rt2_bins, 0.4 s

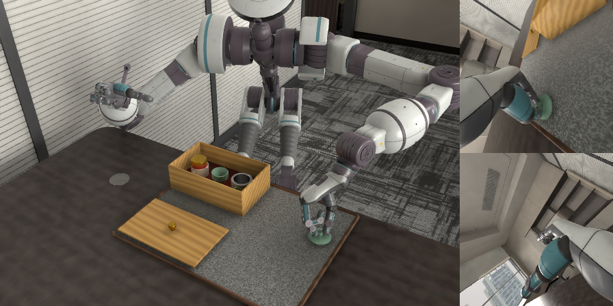R 706 -304 1149, 51 85 14, 75 -53 41, 119, tips 21 -14 152, 30 130 154, 6 130 155. L 809 268 820, 39 16 -91, -40 92 -1, 2, tips 21 -41 153, 24 -72 155, 9 -54 93. Camera 1836 263 1760, -81 -19 -55, -21 98 -4

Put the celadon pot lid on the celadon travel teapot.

0 128 128 128 128 128 128 0 128 128 128 128 128 128 128 128 128 128 128 136 128 128 127 255 128 127 128 128 130 128 128 128 124
